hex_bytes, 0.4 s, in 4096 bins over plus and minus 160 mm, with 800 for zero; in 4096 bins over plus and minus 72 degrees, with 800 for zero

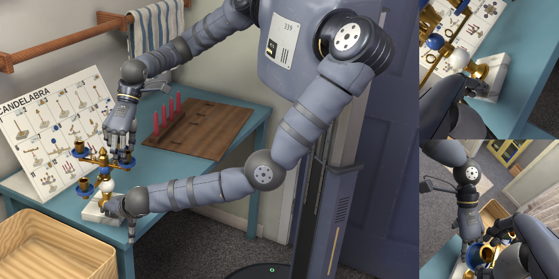R -211 657 1076, 0 100 0, -31 0 -95, 39, tips 15 20 124, 24 74 126, 7 74 125, -10 40 66, -21 40 59. L -219 850 998, -17 98 10, 48 17 -86, 96, tips 15 12 123, 21 -106 124, 4 -106 125, -13 -107 122, -28 -104 102. Base. Camera 882, 1 49 87, 100 -3 0

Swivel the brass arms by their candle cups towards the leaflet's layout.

8017FE8218008007F99E07FD8137FD8037D77F98007E1800800800800800800800804801809800800800006800800800800800800800800800800800800800800800800800800
